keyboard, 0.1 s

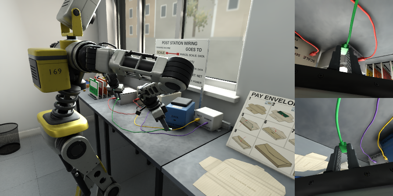R 100 398 767, 49 87 3, -8 1 100, 15. L -204 398 1220, 12 87 48, -97 -1 26, 15. Base. Camera 1248, 1 31 95, 100 -2 0

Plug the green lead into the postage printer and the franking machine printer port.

R> d7 r1 w10 q6 x15 L> d14 r1 w1 e4 x15
